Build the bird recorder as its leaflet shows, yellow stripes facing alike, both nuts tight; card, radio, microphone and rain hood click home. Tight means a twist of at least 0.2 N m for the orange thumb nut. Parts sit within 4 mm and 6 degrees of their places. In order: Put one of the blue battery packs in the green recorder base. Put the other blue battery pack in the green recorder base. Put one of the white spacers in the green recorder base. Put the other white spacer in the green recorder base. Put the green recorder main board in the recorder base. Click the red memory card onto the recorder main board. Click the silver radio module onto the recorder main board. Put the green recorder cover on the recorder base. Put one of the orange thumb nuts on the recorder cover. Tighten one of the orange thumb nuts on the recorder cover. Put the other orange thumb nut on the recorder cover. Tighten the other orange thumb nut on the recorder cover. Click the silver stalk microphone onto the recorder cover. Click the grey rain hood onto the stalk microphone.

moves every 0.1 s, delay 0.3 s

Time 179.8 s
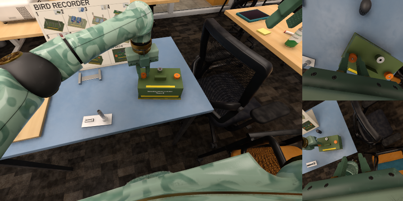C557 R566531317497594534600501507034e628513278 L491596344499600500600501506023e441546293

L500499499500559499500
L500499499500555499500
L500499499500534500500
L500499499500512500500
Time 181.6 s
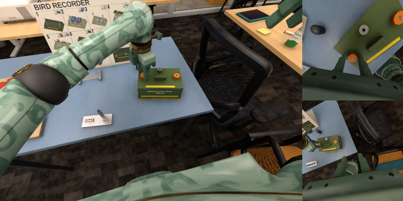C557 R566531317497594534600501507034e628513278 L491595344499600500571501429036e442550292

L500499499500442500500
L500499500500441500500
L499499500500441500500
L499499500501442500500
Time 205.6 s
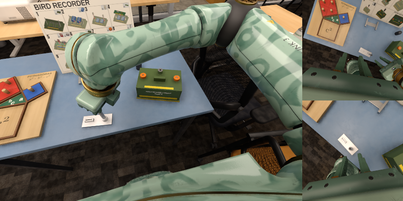C557 R459587299468594514539500592031e542534320 L410535282487594531593501536034e369515223

hold
R500500500
hold
hold
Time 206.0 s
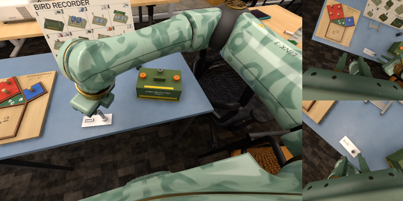C557 R457587299468594514539499592031e541535320 L404531277487594532593501536034e368514213

hold
R494508503
R488516506
R489518506
R493517503
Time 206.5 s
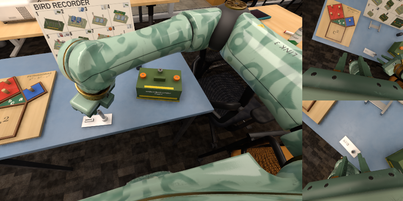C557 R456589300468594514539500592031e540536320 L404531277486594532593501536034e368514214

R497515501
R499513500
R500513500
R500513500
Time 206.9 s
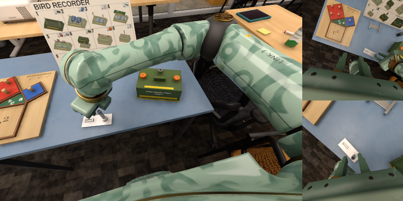C557 R453596301468594514539500592031e538542319 L404531277486594532593501536034e369514214

R501513499
R501512499
R500506500
R500502500
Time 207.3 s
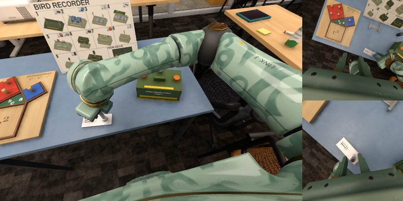C557 R453602302468594514539499592031e538546319 L404531277486594532593501536034e369514214

hold
hold
R500499500500500500469
hold
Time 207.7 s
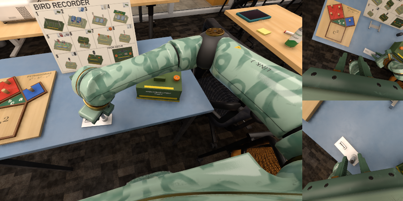C557 R453604301468594514539499592031e538547318 L404531277486594532593501536034e369514214

hold
hold
R501498499
R501492499
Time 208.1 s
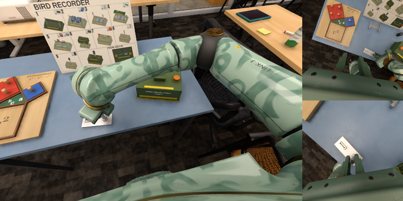C557 R453604302468594514539499592013e538547318 L404531277486594532593501536034e369514214

R500484500
R500480500
R500480499
R500480500
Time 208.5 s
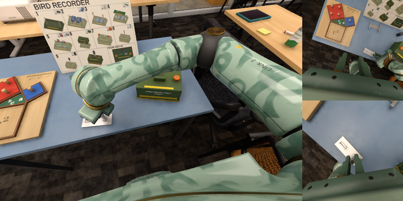C557 R453602301468594514539500592013e538545319 L404531277486594532593501536034e369514214

R501477500500501500500
R504468503500504500500
R509461506500506500500
R517459513500507500500
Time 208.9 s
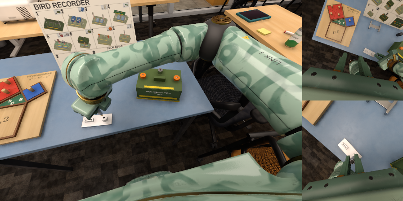C557 R453593302468593515540499592013e538538319 L404531277486594532593501536034e369514214

R524462520500508500500
R531470525500508499500
R536478529500508499500
R540486532500508500500
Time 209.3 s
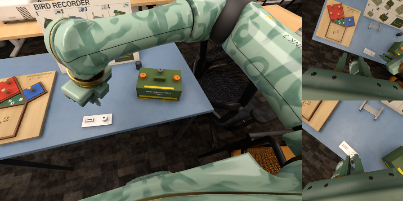C557 R458577306468593518548500588013e545526320 L404531277486594532593501536034e369514214

R541492533500509500500
R541497532500509499500
R541500533500508499500
R541503533500508499500
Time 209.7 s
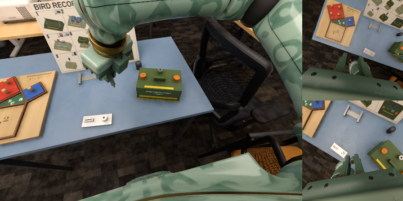C557 R474568319471593521558500581013e563522322 L404531277486594532593501536034e369514214

R541505532500508500500
R539509531500508500500
R536514529500508499500
R527519521501507499500
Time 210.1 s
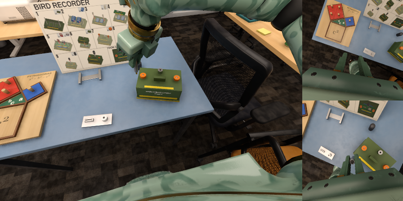C557 R491568333474593524568500573013e579525320 L404531277486594532593501536034e368514213

R517520512501505500500
R507512505
R502504501
hold
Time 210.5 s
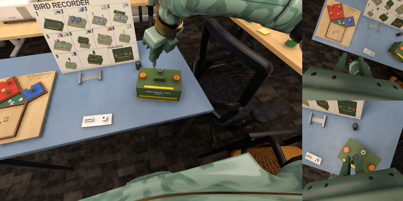C557 R505575344477593527575499566013e589531317 L404531277486594532593501536034e368514213

hold
hold
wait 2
R499500500
hold
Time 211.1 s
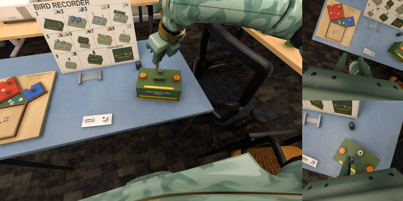C557 R506577345477593528576499565013e589532317 L404531277486594532593501536034e369514214

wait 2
R505502508
R509504515
R510506516
R508507512500500500500
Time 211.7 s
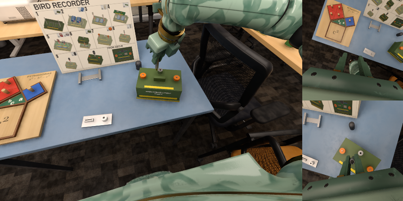C557 R506578346477593528576499565013e589532317 L404531277486594532593501536034e369514214

R504507507
R501506502
hold
hold
